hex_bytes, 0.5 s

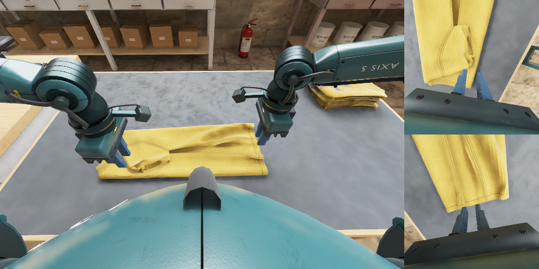R 166 370 279, 0 100 0, 0 0 100, 18. L -194 353 204, 0 100 0, 1 0 -100, 22. Base. Head 0 52. Camera 1281, 0 79 62, 100 0 0

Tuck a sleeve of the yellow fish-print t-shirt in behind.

81287E816800800800CD38177EC857800800800BA4800800800800800
